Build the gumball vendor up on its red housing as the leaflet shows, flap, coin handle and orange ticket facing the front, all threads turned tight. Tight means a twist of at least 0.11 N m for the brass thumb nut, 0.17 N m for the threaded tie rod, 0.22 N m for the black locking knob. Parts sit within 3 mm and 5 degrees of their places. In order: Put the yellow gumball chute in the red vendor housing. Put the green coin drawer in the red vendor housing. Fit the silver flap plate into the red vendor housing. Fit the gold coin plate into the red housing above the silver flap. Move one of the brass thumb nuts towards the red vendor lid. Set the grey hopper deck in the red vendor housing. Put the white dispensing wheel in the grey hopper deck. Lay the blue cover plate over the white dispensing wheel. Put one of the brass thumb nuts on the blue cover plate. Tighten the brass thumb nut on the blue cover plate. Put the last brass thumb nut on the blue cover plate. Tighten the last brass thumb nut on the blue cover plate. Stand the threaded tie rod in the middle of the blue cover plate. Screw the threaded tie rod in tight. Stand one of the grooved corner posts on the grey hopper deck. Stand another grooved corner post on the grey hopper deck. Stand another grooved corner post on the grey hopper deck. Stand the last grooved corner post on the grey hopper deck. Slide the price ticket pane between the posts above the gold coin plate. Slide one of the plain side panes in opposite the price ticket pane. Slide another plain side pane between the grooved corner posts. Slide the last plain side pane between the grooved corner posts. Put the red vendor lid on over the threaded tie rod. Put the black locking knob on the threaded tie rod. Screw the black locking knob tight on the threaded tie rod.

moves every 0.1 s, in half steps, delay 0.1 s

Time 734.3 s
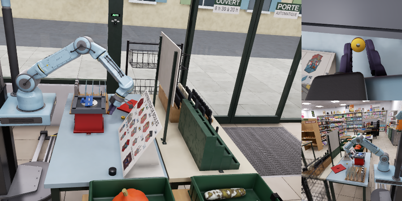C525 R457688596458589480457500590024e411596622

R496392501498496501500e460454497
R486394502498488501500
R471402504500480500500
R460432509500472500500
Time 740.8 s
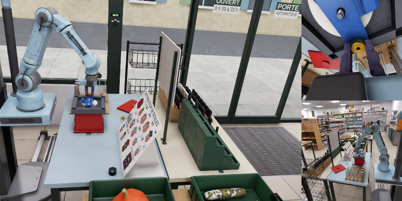C525 R428670603500600499400500509022e368565614

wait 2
R502500499500520500500
R502500496500544500500
R499500493500568500500
R498500491500586500500
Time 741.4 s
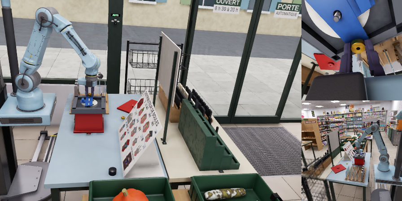C525 R428670602500600499405500530022e368565615

R496500490500594500500e498498504
R495500491499592498500
R495500494499576498500
R496500495500554500510
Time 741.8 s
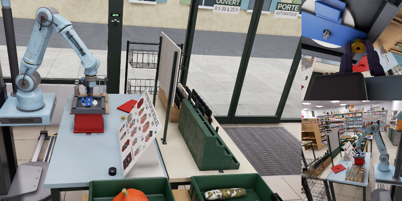C525 R427670601500600499445501584022e368564617

R499500496500528500508
R502500493500506500500
R503500497500478500500
R505500503500450500500
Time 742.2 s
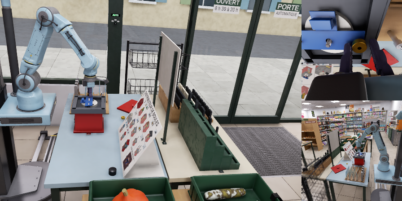C525 R427670600500600499459501591030e368565616

R509500508499420498500
R511500509500398500500
R508500512500388500500
R503500513500388500500
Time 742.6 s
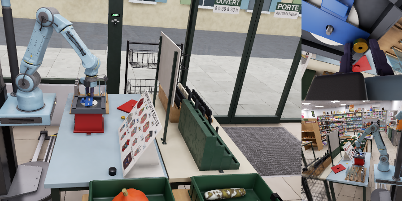C525 R429670601500600499413501549030e368565614

R500500516500386500500
R500500516500386500500
R496500514500388500500
R492500512500392500500
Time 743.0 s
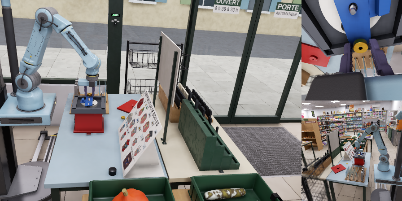C525 R429670605501600499406501465030e368565612

R491500511500394500500
R489500509500392500500e491498481
R487500506498392501500
R486500502500392500500
